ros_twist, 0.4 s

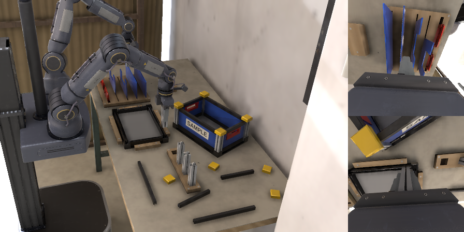R 499 -192 92, 0 0 -100, -1 -100 0, 24. L 440 278 146, 0 0 -100, -100 0 0, 0. Base. Camera 6 -1636 1086, 29 79 -54, 95 -32 4

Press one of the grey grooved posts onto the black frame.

right_twist: {linear: {x: -0.005, y: 0.243, z: -0.008}, angular: {x: 0.00, y: 0.00, z: 0.00}}
right_gripper: {position: 0.000}
left_twist: {linear: {x: 0.000, y: 0.001, z: 0.000}, angular: {x: 0.00, y: 0.00, z: 0.00}}
left_gripper: {position: 0.000}
cmd_vel: {linear: {x: 0.000, y: 0.000}, angular: {z: 0.000}}
